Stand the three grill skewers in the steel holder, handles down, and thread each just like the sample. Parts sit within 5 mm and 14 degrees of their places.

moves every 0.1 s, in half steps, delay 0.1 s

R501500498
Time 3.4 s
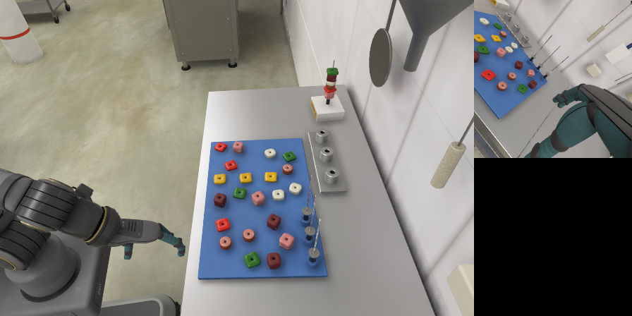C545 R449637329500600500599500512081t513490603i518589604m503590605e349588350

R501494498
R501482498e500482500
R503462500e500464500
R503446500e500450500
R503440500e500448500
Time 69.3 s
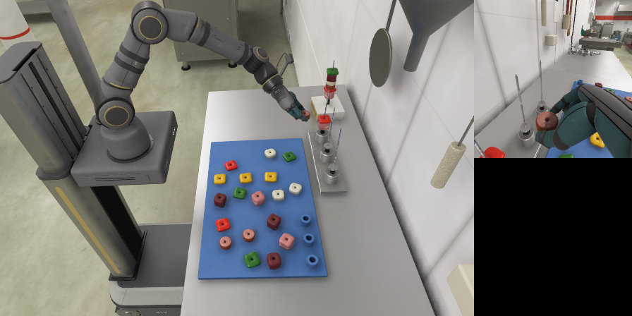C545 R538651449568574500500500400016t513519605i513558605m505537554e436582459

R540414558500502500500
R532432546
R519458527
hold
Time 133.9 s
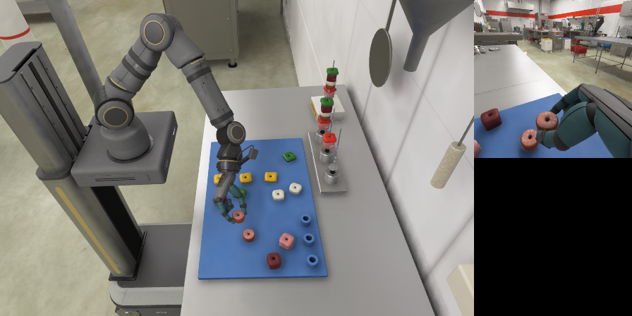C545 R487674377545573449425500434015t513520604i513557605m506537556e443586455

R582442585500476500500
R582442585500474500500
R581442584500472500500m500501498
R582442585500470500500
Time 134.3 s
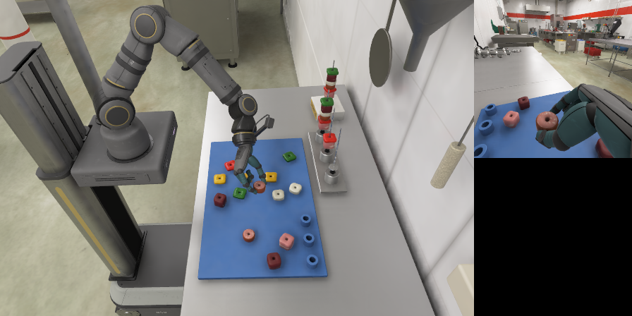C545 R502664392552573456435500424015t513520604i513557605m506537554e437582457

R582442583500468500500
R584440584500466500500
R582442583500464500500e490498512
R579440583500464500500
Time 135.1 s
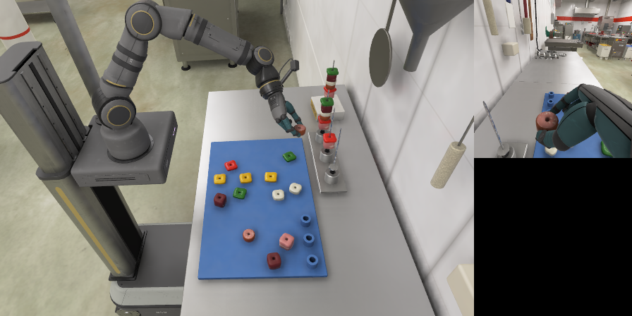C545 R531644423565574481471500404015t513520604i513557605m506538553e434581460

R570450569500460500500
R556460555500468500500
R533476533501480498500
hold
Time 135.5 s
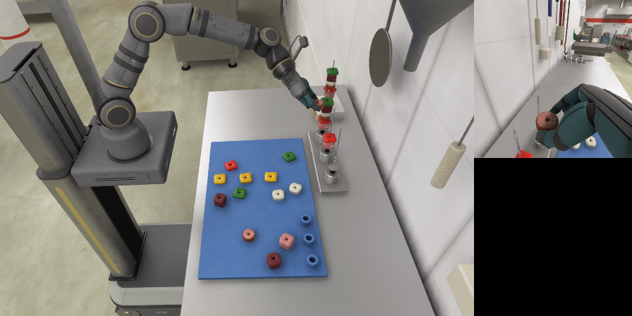C545 R543635436567574496495499400015t513520604i513557605m506538553e436582460

hold
hold
hold
hold
R522502495
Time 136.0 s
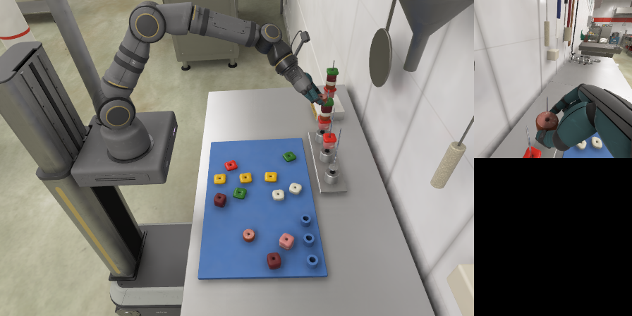C545 R545633439568573499499500400015t513520604i513557605m506538553e436582459

R544504495
R558510494
R555514494
R535518496
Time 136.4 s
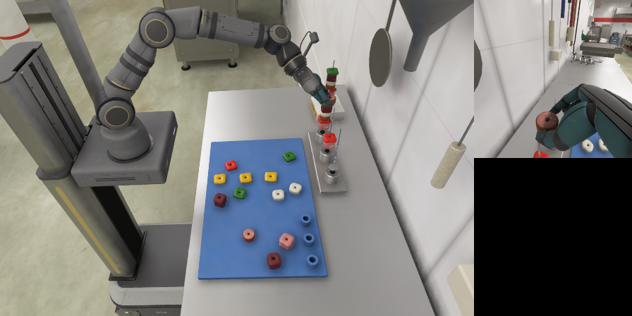C545 R552634438568573499499500400015t513520604i513557605m506538553e441586459

R518520497
R504524498
R501532498
R498550499e508514515
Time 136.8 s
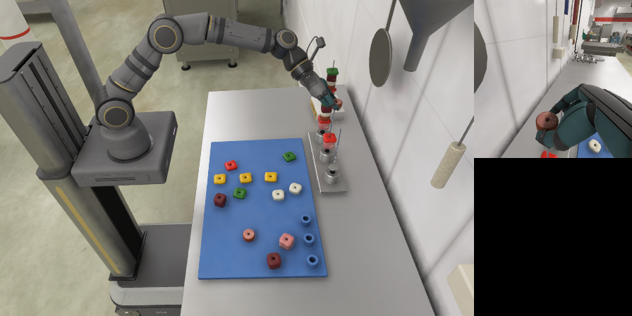C545 R556638438568573499499500400015t513520604i513557605m506538553e445590459

R500568497
R498582499
R500586497
R498588499
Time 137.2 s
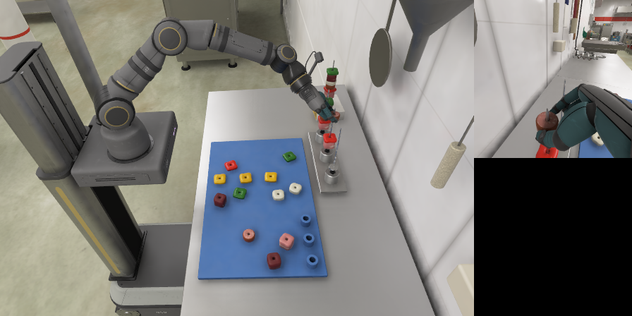C545 R556650438568573499499500400015t513520604i513557605m506538553e447593462

R498582499
R498564499
R500542500
R501520498
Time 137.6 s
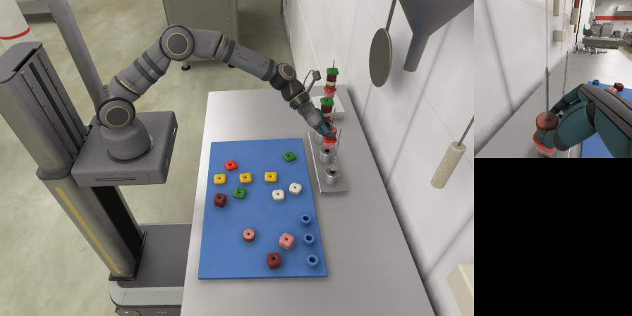C545 R556664438568573499499500400015t513520604i513557605m506538553e450598464

hold
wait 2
R498500499t501506499i501494499
Rt500502500i500498500
Rt500499500i500501500
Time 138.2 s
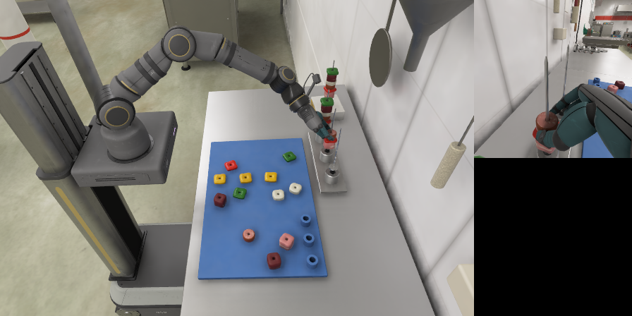C545 R556665438568573499499500400015t513520604i513557605m506538553e451600464

Rt500499500i500501500
Rt500498500i500502500
Rt500498500i500502500
R498500499t500494500i500506500m500500501
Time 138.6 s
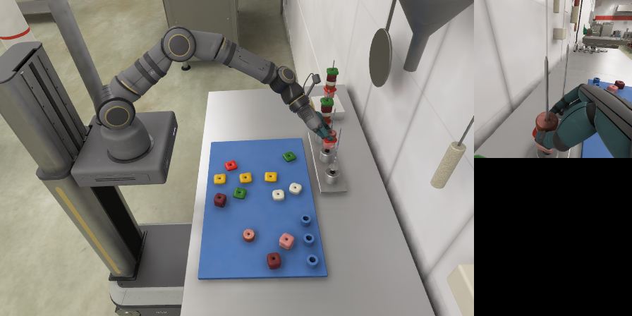C545 R556666438568573499499500400018t513518604i513559605m506538553e451600464

R493500499t500495500i500506500m500499505
R471496497m500498506
R448494493500504500500m500499506e468466520
R436500477500512500500i500501500m500500505e468468520
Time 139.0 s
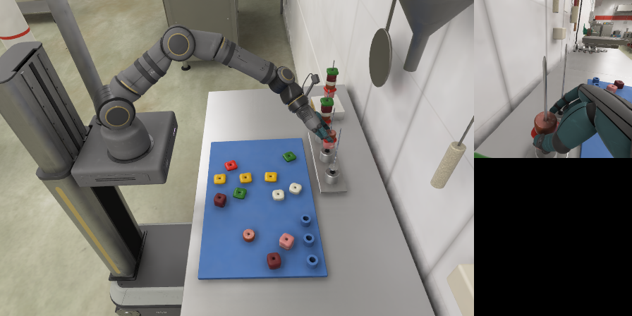C545 R554666438568573499499500400026t513513604i513565605m506537557e450599465

R434512460500520500500e476480516
R436526446500530500500e489494509
R433536440500538500500m500500501e498502509
R427542441500542500500e502506510
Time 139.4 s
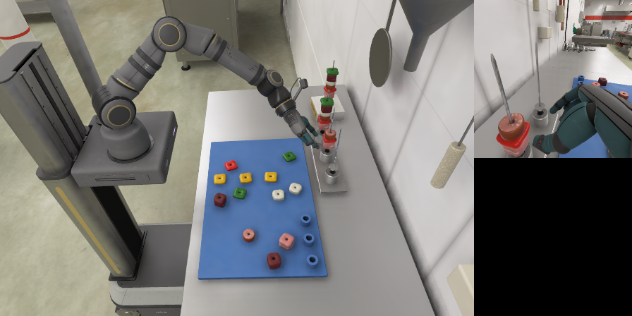C545 R543667432568573493489500401026t513512604i513566605m506537561e445594468

R423544440500544503500e504510508
R420544440500546503500
R420542443502544501500
R429538451500538500500
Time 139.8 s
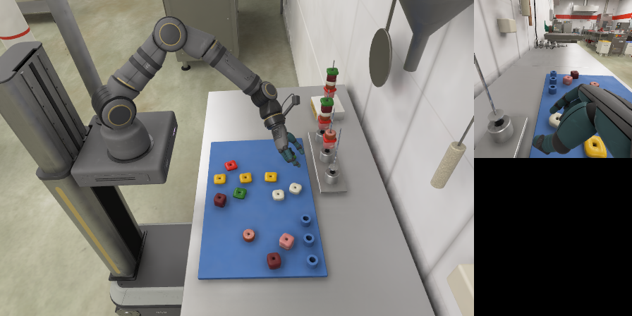C545 R530675421564573475464500407026t513512604i513566605m506537562e446596469

R444530461500530500500
R467518477499520502500
hold
R495502496
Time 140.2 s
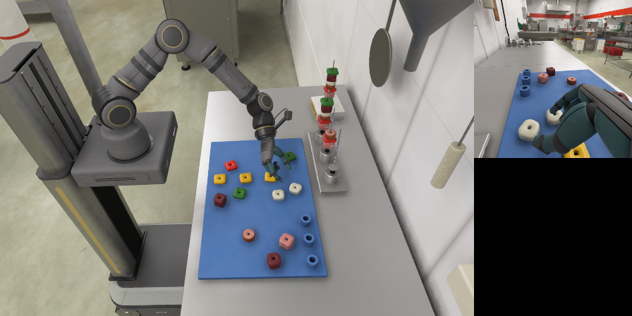C545 R519680414558573463446500416026t513512604i513566605m506537562e447597469

hold
hold
R516510487500498500500
R531520479501496498500
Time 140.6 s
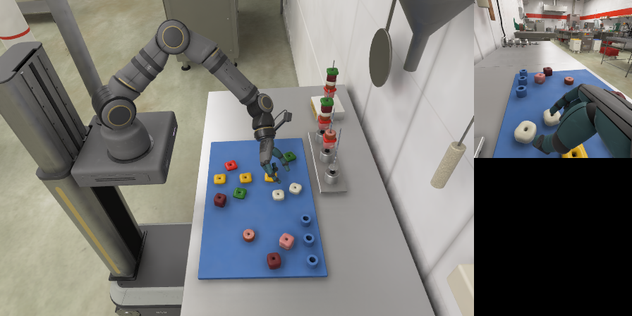C545 R518681413557573462445500416026t513512604i513566605m506537562e447597469

R539534473
R538540474
R530540480500498500500
R520536486
